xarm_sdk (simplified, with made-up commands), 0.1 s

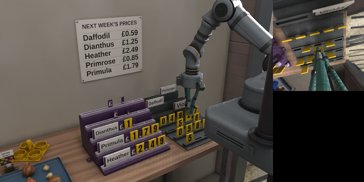R 467 -70 84, 0 0 -100, 50 -86 0, 11. Base. Camera -351 717 623, 80 -48 -36, -52 -86 -2
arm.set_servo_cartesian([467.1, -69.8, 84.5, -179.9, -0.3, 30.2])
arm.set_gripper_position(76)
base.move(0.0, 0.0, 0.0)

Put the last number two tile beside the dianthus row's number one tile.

arm.set_servo_cartesian([468.0, -55.7, 126.1, -179.9, -0.2, 30.3])
arm.set_gripper_position(0)
base.move(0.0, -0.1, 0.0)
